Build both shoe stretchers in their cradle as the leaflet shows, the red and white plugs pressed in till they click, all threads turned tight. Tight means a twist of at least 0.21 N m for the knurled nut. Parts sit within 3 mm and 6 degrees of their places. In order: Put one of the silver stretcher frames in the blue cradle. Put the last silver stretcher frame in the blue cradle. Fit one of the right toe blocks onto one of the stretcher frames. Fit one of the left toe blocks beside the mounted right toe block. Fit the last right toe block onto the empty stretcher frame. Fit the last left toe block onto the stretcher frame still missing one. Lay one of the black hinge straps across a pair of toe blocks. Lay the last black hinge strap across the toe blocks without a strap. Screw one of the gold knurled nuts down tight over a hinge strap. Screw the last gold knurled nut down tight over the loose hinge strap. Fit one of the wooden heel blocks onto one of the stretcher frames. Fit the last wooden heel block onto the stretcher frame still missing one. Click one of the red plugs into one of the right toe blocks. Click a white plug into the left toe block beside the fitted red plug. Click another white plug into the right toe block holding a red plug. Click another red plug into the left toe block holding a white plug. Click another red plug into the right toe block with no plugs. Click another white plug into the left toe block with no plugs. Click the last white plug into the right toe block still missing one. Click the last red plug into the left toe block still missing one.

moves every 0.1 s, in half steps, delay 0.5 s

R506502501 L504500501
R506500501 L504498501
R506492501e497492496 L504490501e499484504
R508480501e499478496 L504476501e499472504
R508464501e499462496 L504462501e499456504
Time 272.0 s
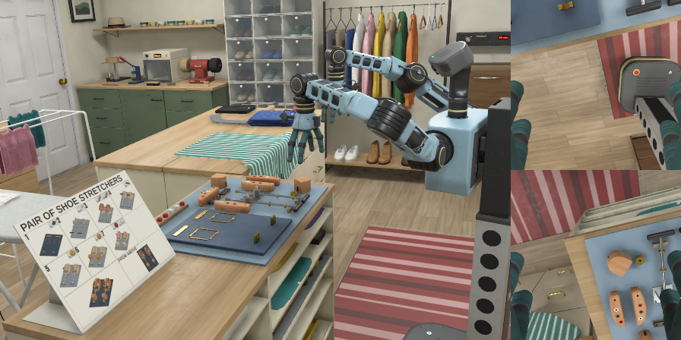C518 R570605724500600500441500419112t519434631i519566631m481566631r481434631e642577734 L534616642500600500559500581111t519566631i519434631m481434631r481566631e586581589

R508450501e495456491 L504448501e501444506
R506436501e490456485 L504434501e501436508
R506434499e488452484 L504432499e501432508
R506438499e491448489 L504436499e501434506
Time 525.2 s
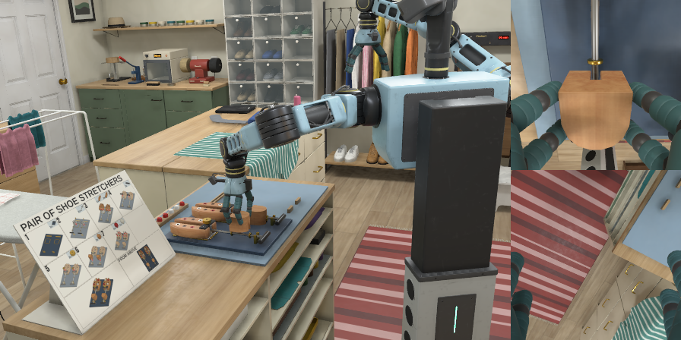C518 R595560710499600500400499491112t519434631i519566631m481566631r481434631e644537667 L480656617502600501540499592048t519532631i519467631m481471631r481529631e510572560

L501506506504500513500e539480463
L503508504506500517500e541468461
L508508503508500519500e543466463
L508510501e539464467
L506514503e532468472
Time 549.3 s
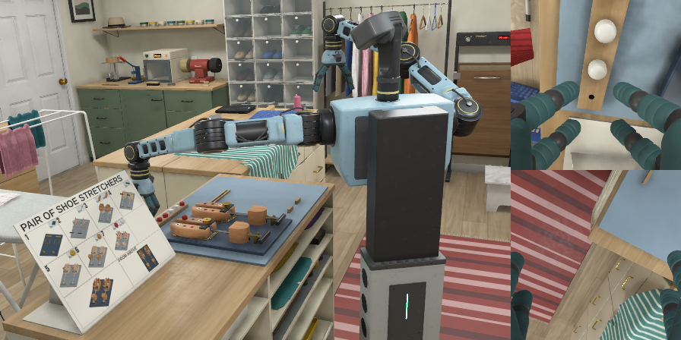C518 R568578728499600501400499491112t519434631i519566631m481566631r481434631e620554686 L399663641497599486597500477026t518521631i519479631m481479631r481521631e464591616

L500518502
L499512504
L499508504
hold
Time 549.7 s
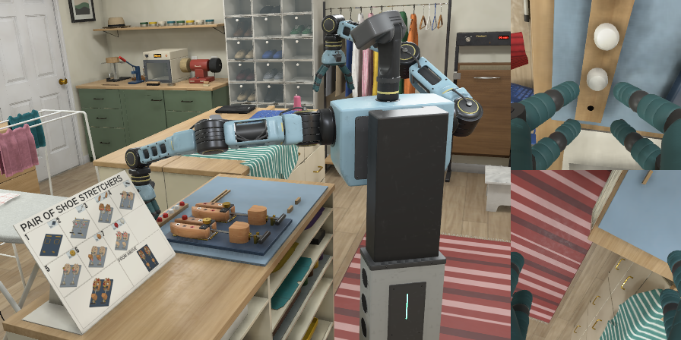C518 R568578728499600501400499491112t519434631i519566631m481566631r481434631e620554686 L399670641497599486597500477026t518521631i519479631m481479631r481521631e464592618

hold
Lt500495500i500505500m500504500r500496500
hold
Lt500495500i500505500m500504500r500496500
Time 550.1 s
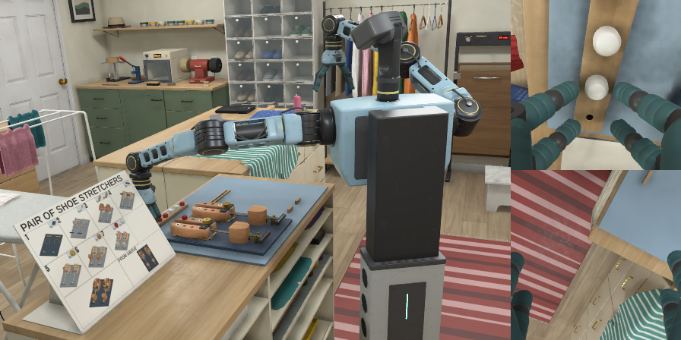C518 R568578728499600501400499491112t519434631i519566631m481566631r481434631e620554686 L400672641497599486597500477026t518521631i519479631m481479631r481521631e464593619

Lt500495500i500505500m500504500r500496500
Lt500495500i500505500m500504500r500496500
Lt501500500i500501500m500504501r500496501
Lt500497499i500505498m500502499r500498499
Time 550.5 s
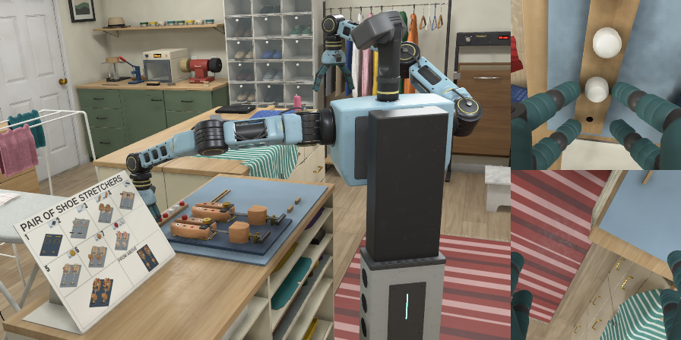C518 R568578728499600501400499491112t519434631i519566631m481566631r481434631e620554686 L400672641497599486597500477020t518518631i519482631m481481631r481519631e464593619

Lt500494497i500510496m500505497r500494497
Lt500491496i500514494m500510495r500490495
Lt500491496i500514494r500491496
Lt500491497
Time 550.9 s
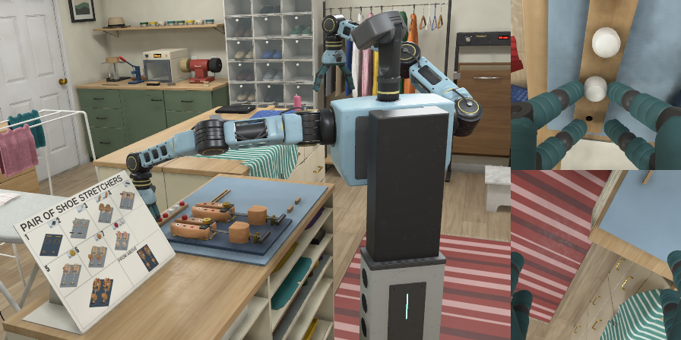C518 R568578728499600501400499491112t519434631i519566631m481566631r481434631e620554686 L400672641497599487597500477016t518516632i519483632m481486631r481514631e464593619

Li500513495m500503499r500497499
hold
hold
L497492504
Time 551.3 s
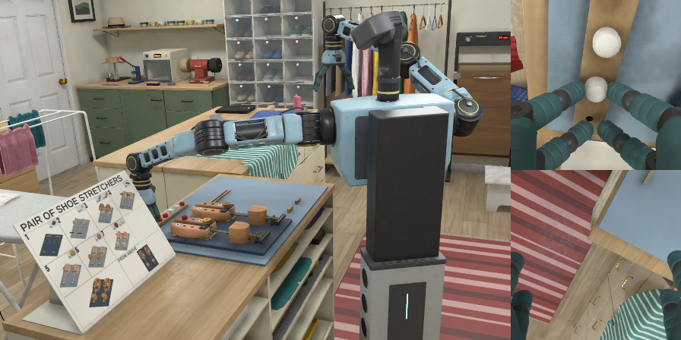C518 R568578728499600501400499491112t519434631i519566631m481566631r481434631e620554686 L400672641497599487597500477014t518515631i519485631m481493627r481507628e464593619

L498478502
L498456502
L502436500
L515422496
L532416488e521470402
L564436474e537468372
L596462460
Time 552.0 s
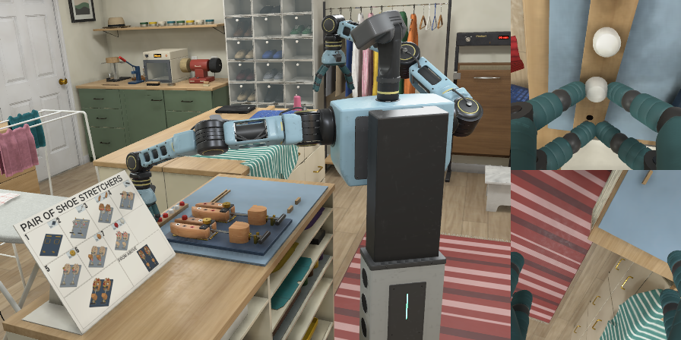C518 R568578728499600501400499491112t519434631i519566631m481566631r481434631e620554686 L399669641497599487597500477013t518515631i519485631m481493628r481507628e464592618

L622484450
L630496449
L613500456
L585504469e560482409
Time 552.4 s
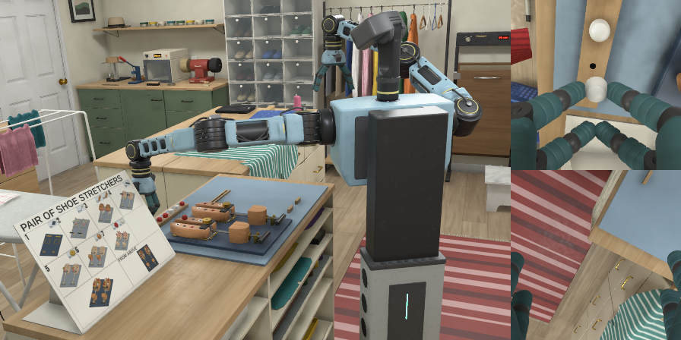C518 R568578728499600501400499491112t519434631i519566631m481566631r481434631e620554686 L403657639496599487597501477013t518515631i519485631m481493628r481506628e466588608

L552512485
L527520494
L510518499
hold
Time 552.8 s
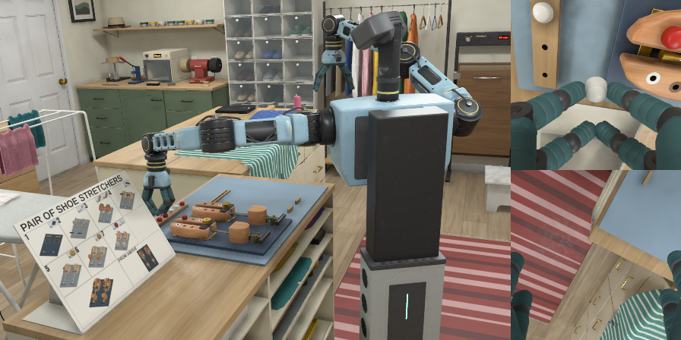C518 R568578727499600501400499491112t519434631i519566631m481566631r481434631e620554686 L419655632495599487597502477013t518515631i519485631m481493628r481506628e474583590

hold
hold
hold
hold
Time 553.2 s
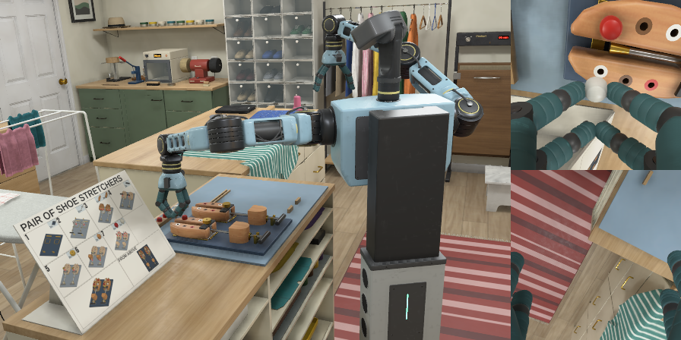C518 R568578728499600501400499491112t519434631i519566631m481566631r481434631e620554686 L428657629496599486597500477013t518515631i519485631m481493628r481506628e477583586

L501506504
L501512504500498500500
L501516504
L502518502
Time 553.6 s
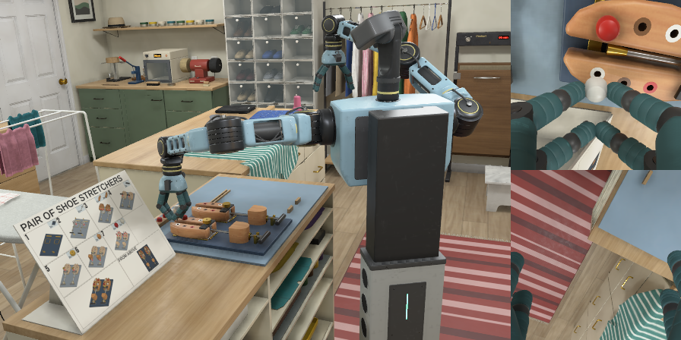C518 R568578728499600501400499491112t519434631i519566631m481566631r481434631e620554686 L428658629497599486597500477013t518515631i519485631m481493628r481506628e477583586

L502516502
L502516502
L499516504
L499516504
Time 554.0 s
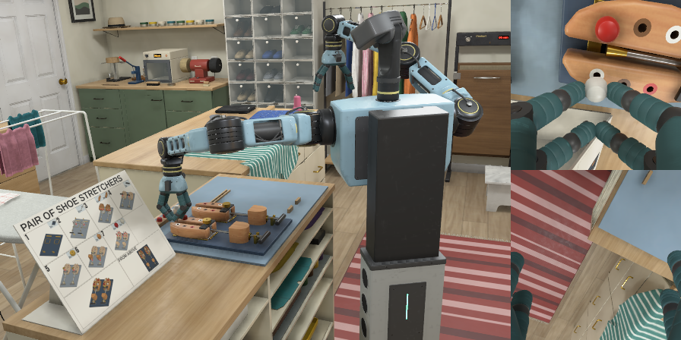C518 R568578728499600501400499491112t519434631i519566631m481566631r481434631e620554686 L428659629497599486598500478013t518515631i519485631m481493628r481506628e476583587

L500512502
L500508502
hold
hold
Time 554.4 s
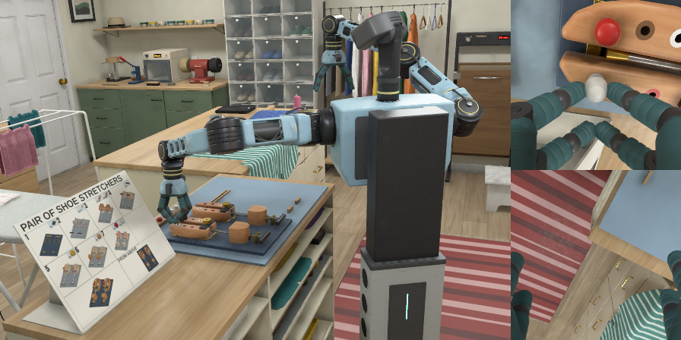C518 R568578728499600501400499491112t519434631i519566631m481566631r481434631e620554686 L428661629497599487598500478013t518515631i519485631m481493628r481506628e476583587

hold
Lt500495498i500507498m500502499r500499499
L501500504t500501500i500501500m500499500r500500501
L501498504t500502500i500498500m500498500r500502500
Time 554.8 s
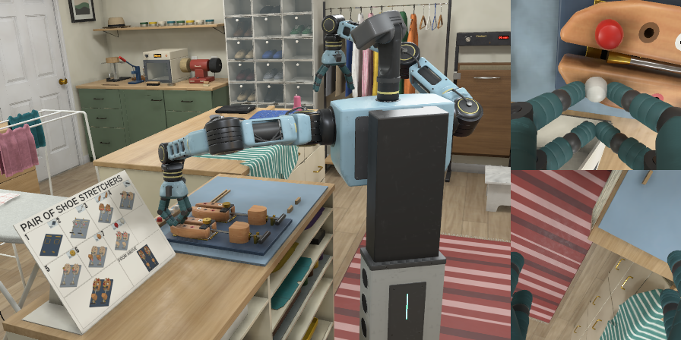C518 R568578728499600501400499491112t519434631i519566631m481566631r481434631e620554686 L428663629497599487598500478013t518515631i519485631m481493628r481506628e476583587

L500496502t500503500i500497500m500496500r500503500
L500490502m500497500
L500484502t500499500i500501500m500493503r500506503
L500484502t500493498i500512496m500504500r500496500
L500488502t500496500i500503500m500497503r500504503
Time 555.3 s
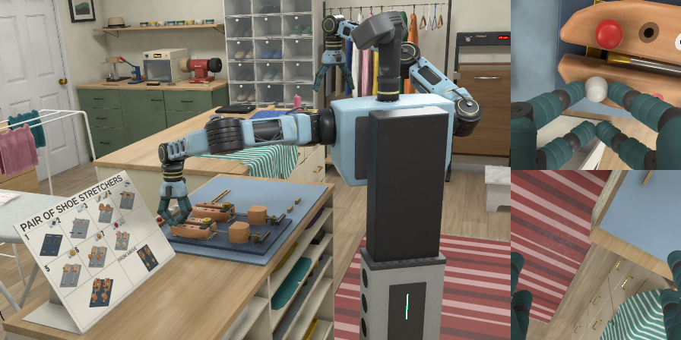C518 R568578728499600501400499491112t519434631i519566631m481566631r481434631e620554686 L428662629497599487598500478017t518517631i519483631m481492628r481508628e476583587

Lt500493498i500511496m500508498r500492497
Lt500502501i500498501m500497501r500504501
Lt500502501i500497501m500496501r500505501
Lt500499501i500498502m500498502r500503502
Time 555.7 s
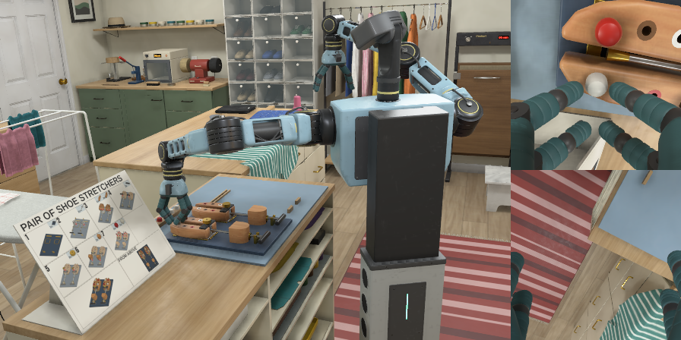C518 R568578728499600501400499491112t519434631i519566631m481566631r481434631e620554686 L428660629497599487598500478014t518516631i519485631m481488629r481511629e476583587

Lt500495498i500506498m500507498r500493498
Lt500497500i500501501m500501501r500499501
Lt500493497i500511495m500511495r500489495
L499504504t500502501i500498501m500498501r500502501
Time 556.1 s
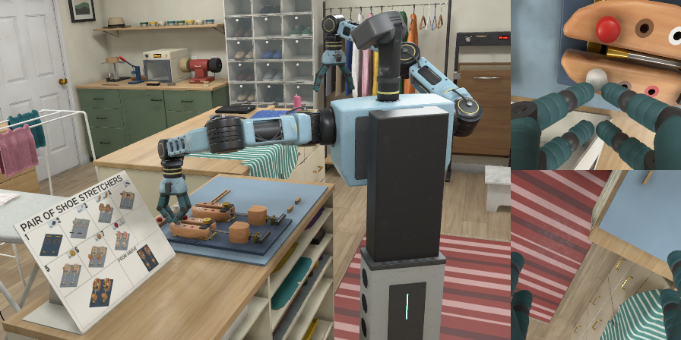C518 R568578728499600501400499491112t519434631i519566631m481566631r481434631e620554686 L428660628497599487598500478010t518514631i519488630m481488630r481512630e476582587

L499512504t500502502i500497502r500503502
L499522504t500503502m500496502
L500526502
L500526502i500498501
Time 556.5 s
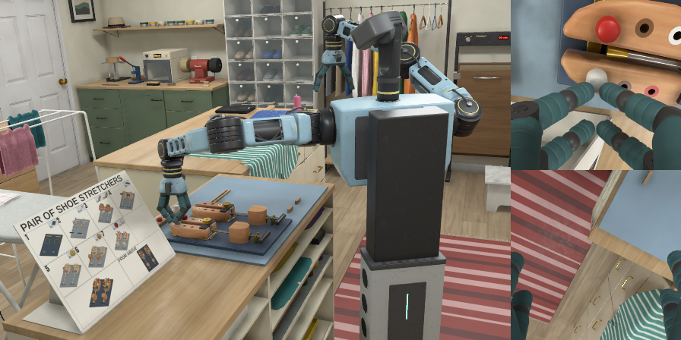C518 R568578728499600501400499491112t519434631i519566631m481566631r481434631e620554686 L428660628497599487598500478000t518508629i519494629m481493629r481507629e476582587

L500526502r500501500e518506474
Li500498501
Lt501502501
hold
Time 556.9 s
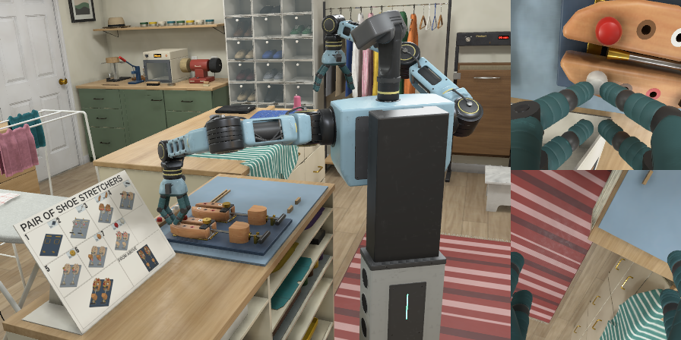C518 R568578728499600501400499491112t519434631i519566631m481566631r481434631e620554686 L428661629497599487598500478003t518510631i519490630m481490631r481510631e476583587

Lt501503502i500498502
hold
hold
L497514504t501504502
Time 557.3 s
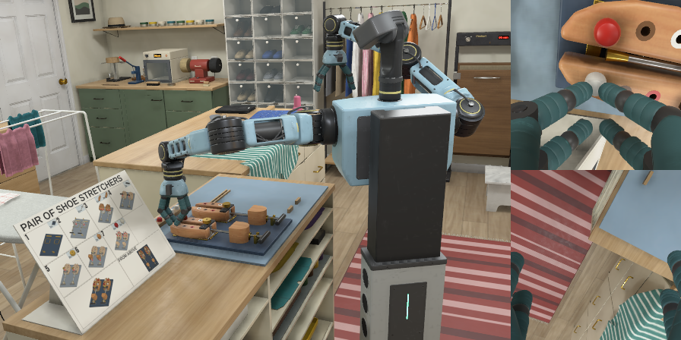C518 R569578727499600501400499491112t519434631i519566631m481566631r481434631e619554686 L428661628497599488598500478004t518510630i519489630m481489631r481511631e476584587

L497504504t501507502i500495503m500496500r500503500
L497498504t501508503i500494503
L500490502t501507502i500493503m500497500
L500480502t500503501i500494502
L502468502t500506500i500495499m500495500r500505500
L492470513t499504499i500495498m500493500r500507500
L474480527t499502498
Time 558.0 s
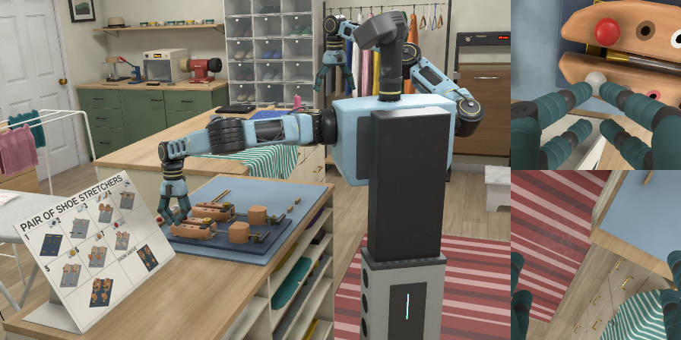C518 R568578727499600501400499491112t519434631i519566631m481566631r481434631e619555686 L428661629497599488598500478011t519515632i519488631m481487631r481513631e476584587

L443490553i500498499
L413498577
L393504595
L388510598
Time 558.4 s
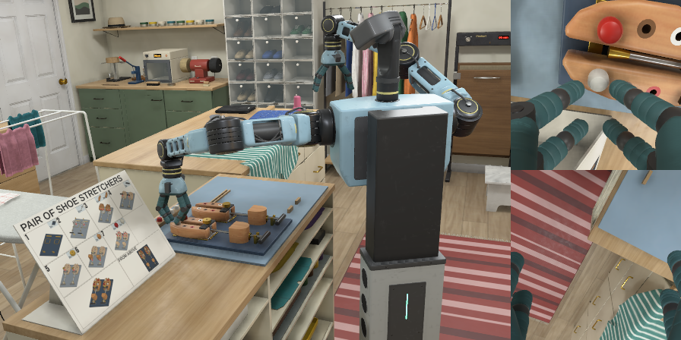C518 R568578728499600501400499491112t519434631i519566631m481566631r481434631e620554686 L428657629497599487598500478024t519521633i519481632m481483631r481517631e477582586

L406524584
L431538563
L459542537
L479538519
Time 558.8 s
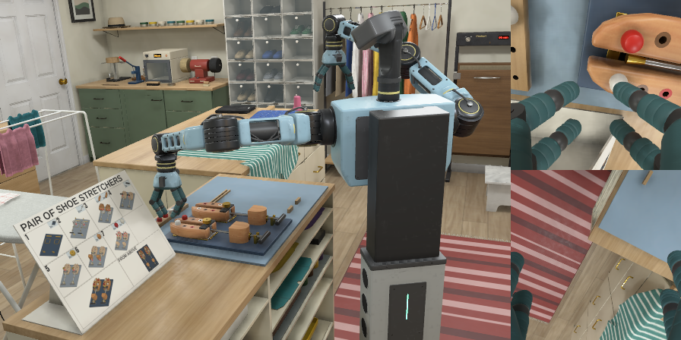C518 R568578727499600501400499491112t519434631i519566631m481566631r481434631e620554686 L419656636498599487598499478026t518521631i519479631m481479631r481521631e469585599

L489526509
hold
hold
hold
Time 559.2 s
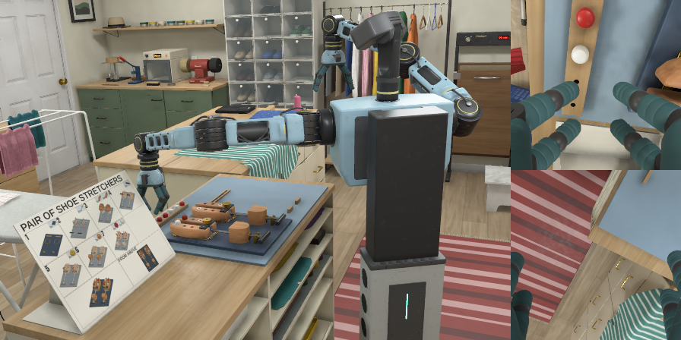C518 R568578728499600501400499491112t519434631i519566631m481566631r481434631e620554686 L405660648499599486598498478026t518521631i519479631m481479631r481521631e464590616

hold
L500520502
L498538502
L497544504
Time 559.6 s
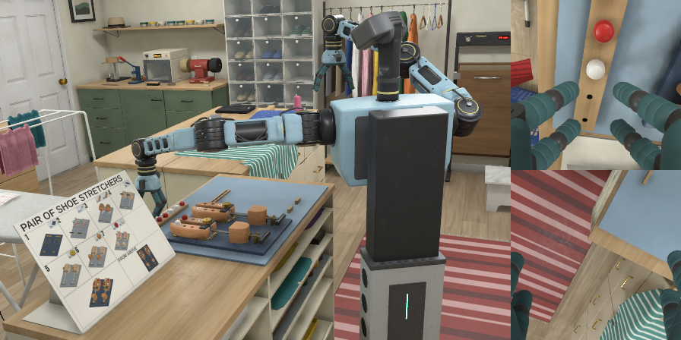C518 R568578728499600501400499491112t519434631i519566631m481566631r481434631e620554686 L403664649497599487598500478026t518521631i519479631m481479631r481521631e464591619

L497538504
L497530504
L500524502
L500518502
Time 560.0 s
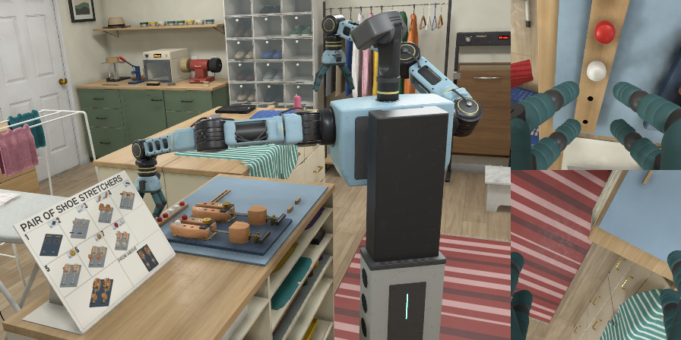C518 R568578728499600501400499491112t519434631i519566631m481566631r481434631e620554686 L403667649497599486598500478026t518521631i519479631m481479631r481521631e464591619

L499512504
hold
hold
hold
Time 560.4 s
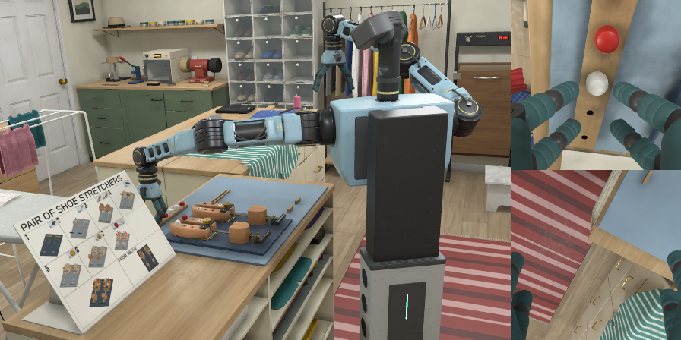C518 R568578728499600501400499491112t519434631i519566631m481566631r481434631e620554686 L403671649497599486598500478026t518521631i519479631m481479631r481521631e464593621

Lt500495500i500505500m500505500r500494500
hold
Lt500495500i500505500m500505500r500494500
Lt500495500i500505500m500505500r500495500
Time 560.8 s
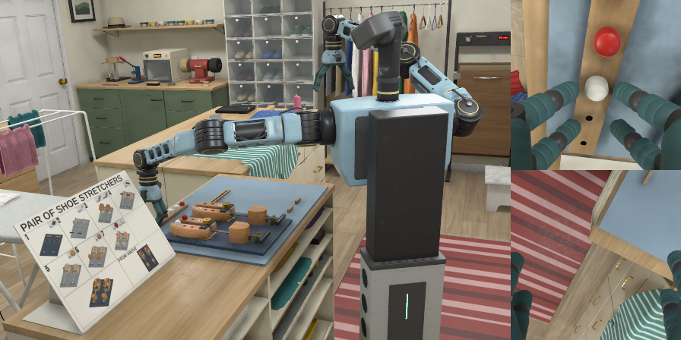C518 R568578728499600501400499491112t519434631i519566631m481566631r481434631e620554686 L403672649497599487598500478026t518521631i519479631m481479631r481521631e464593622

Lt500495500i500505500m500505500
Lt500498499i500505498m500504499r500496498
Lt500495497i500510495m500507496r500492496
Lt500493496i500514494m500510495r500489495
Li500512495m500508496
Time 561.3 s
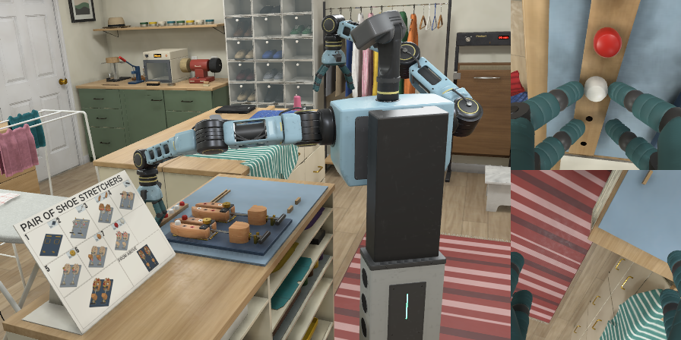C518 R568578728499600501400499491112t519434631i519566631m481566631r481434631e620554686 L403672649497599487598500478017t518517631i519483631m481484631r481515631e464593622

Lt500491497i500512496
hold
hold
L498492502
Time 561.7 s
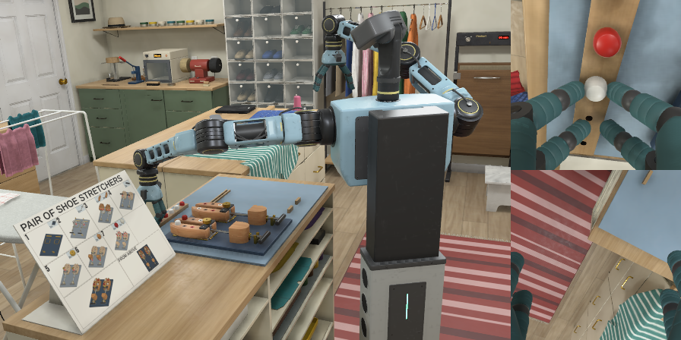C518 R568578728499600501400499491112t519434631i519566631m481566631r481434631e620554686 L403672649497599487598500478014t518516631i519485631m481490629r481508629e464593622

L498478502
L498456502
L502436502500502500500
L514414498500504500500e509476418
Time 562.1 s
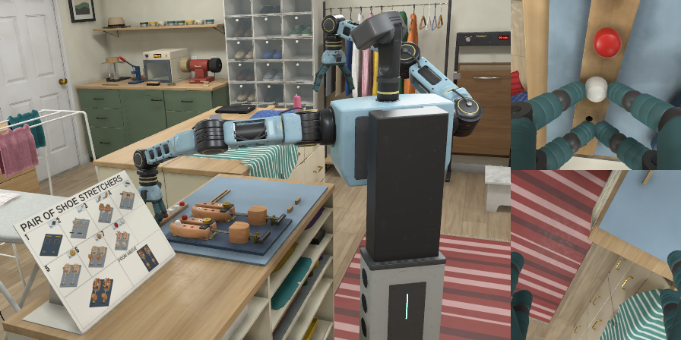C518 R568578728499600501400499491112t519434631i519566631m481566631r481434631e620554686 L403672649497599487598500478014t518515630i519485631m481493628r481506628e464593622

L533404492498508500500
L567424479498516500500
L601456465498524500500
L627482454498532500500e561464343
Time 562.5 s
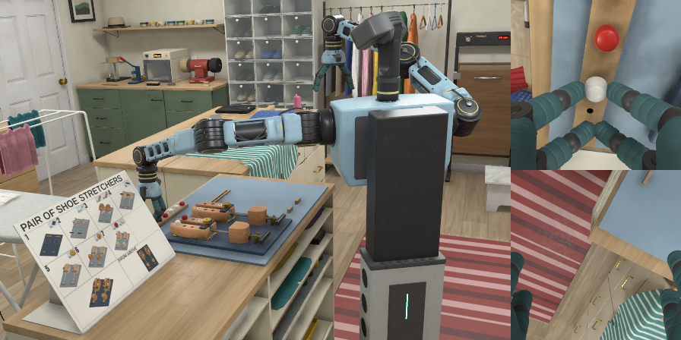C518 R568578728499600501400499491112t519434631i519566631m481566631r481434631e620554686 L403665649497599487597500478014t518515630i519485631m481493628r481506628e464591619

L642494452498534498500e573468346
L646500451499536496500e581470357
L643502454499534496500e588472368
L620510461499528496500
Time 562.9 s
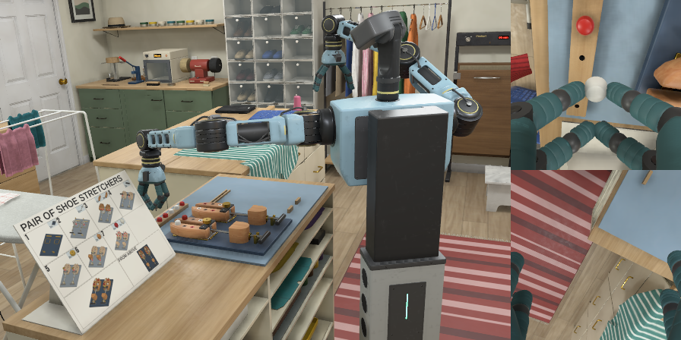C518 R568578728499600501400499491112t519434631i519566631m481566631r481434631e620554686 L411654647495599487596501471014t518515630i519485631m481493628r481506628e466587606

L590518474501520496500
L554526487501512496500i500513494
L527528495
L510522499
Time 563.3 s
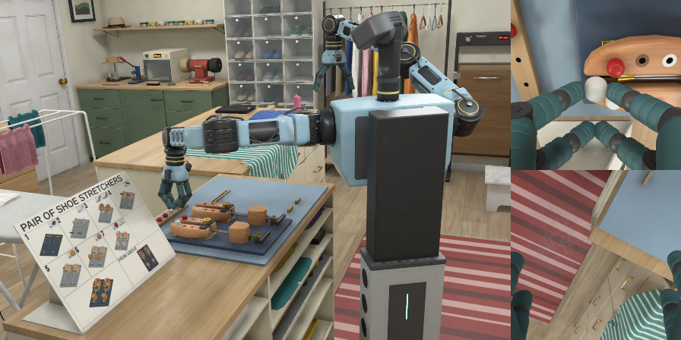C518 R568578727499600501400499491112t519434631i519566631m481566631r481434631e620554686 L432653639492599488589502454014t518515630i519485631m481493628r481506628e475583588

hold
L502506502498500498500
hold
L501502504
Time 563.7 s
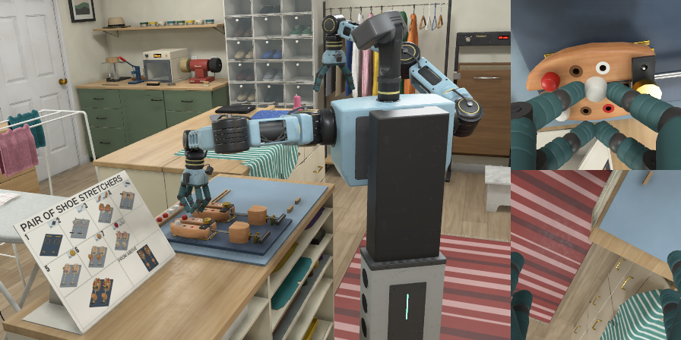C518 R568578727499600501400499491112t519434631i519566631m481566631r481434631e620554686 L444656635491599489584501446013t518515630i519485631m481493628r481506628e480582582

hold
hold
hold
L500512502
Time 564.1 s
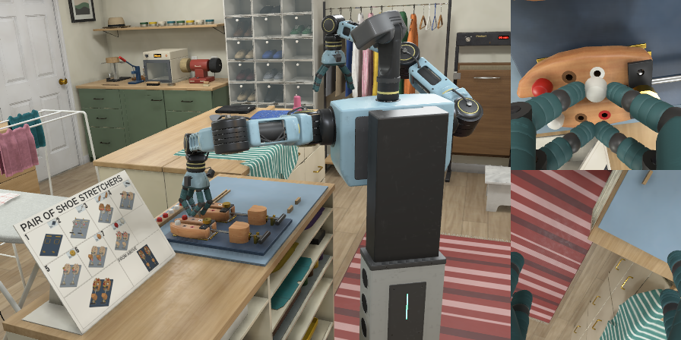C518 R568578728499600501400499491112t519434631i519566631m481566631r481434631e620554686 L444658635493599488584500446013t518515630i519485630m481493628r481506628e480582582

L500520502
L500524502
L499522504
L499520504
L499518504
hold
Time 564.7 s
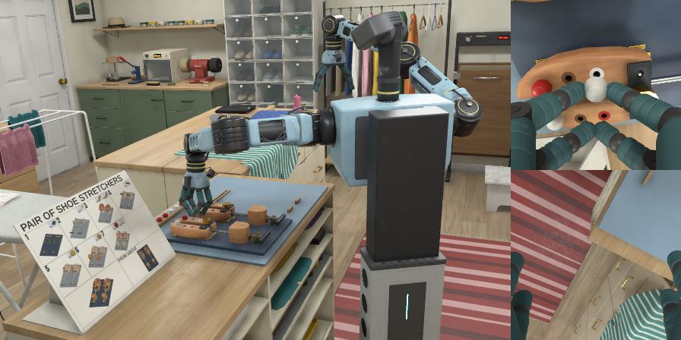C518 R568578728499600501400499491112t519434631i519566631m481566631r481434631e620554686 L444658635493599488584500446013t518515630i519485630m481493628r481506628e480582583

hold
hold
hold
hold
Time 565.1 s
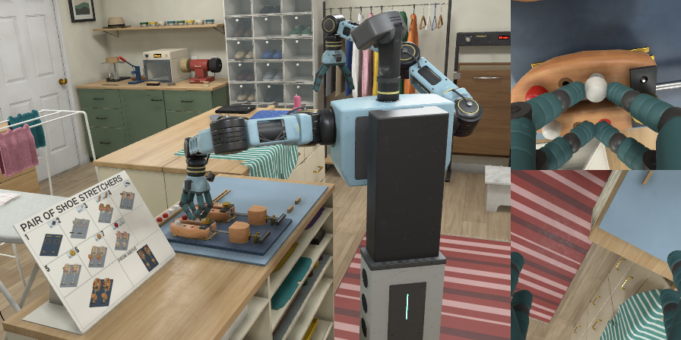C518 R568578728499600501400499491112t519434631i519566631m481566631r481434631e620554686 L444662635493599488584499446013t518515630i519485630m481493628r481506628e479582583

Lt500496499i500506498m500502499r500498499
Lt500499500i500499500m500499500r500500501
L499500504t500502500i500498500m500498500r500502500
L499496504t500503500i500497500m500497500r500503500e531498462
